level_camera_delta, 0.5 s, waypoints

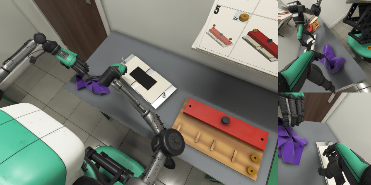R -177 700 429, 2 100 1, -2 -1 100, 45, tips 15 17 124, 21 76 126, 4 78 125, -13 77 122, -27 79 109. L -415 702 496, 3 100 3, -89 1 45, 96, tips 15 12 123, 21 -104 125, 4 -106 126, -13 -107 121, -28 -104 102. Base. Camera 783, -9 89 44, 100 10 0

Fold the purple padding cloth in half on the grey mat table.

R436508491501457499499t500501500i501500500m500499500r500500500l500500500 L500500500t500499500i500498500m500500500r500500500l500500500
